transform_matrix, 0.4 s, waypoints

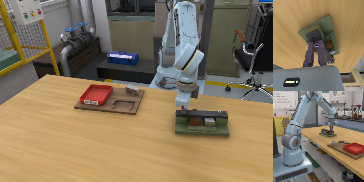R 532 160 81, 0 0 -100, -100 4 0, 11. Camera 1150 225 549, -78 -32 -53, -34 94 -7
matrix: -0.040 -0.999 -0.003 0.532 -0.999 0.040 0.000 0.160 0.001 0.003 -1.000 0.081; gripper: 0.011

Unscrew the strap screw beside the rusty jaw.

matrix: 0.634 -0.773 -0.006 0.533 -0.773 -0.634 0.006 0.156 -0.009 0.001 -1.000 0.082; gripper: 0.000
